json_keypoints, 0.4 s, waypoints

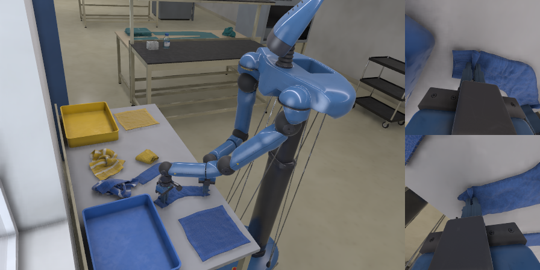R 300 -52 835, 0 0 -100, 96 -28 0, 3. L 550 -20 835, 0 0 -100, -79 -62 0, 8. Base. Camera 802 1150 2045, -29 -79 -54, -95 28 11
{"right": {"points": [299.9, -52.4, 954.5, 289.2, -49.0, 834.5, 311.6, -55.4, 834.6]}, "left": {"points": [549.2, -19.7, 954.6, 538.5, -28.7, 834.6, 560.9, -11.2, 834.6]}, "base": [0.0, 0.0, 0.000]}

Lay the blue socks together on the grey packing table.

{"right": {"points": [300.9, -52.6, 968.5, 290.9, -49.5, 848.5, 311.8, -55.6, 848.6]}, "left": {"points": [548.6, -19.9, 968.3, 537.3, -28.9, 848.3, 559.9, -11.2, 848.3]}, "base": [0.0, 0.1, 0.000]}
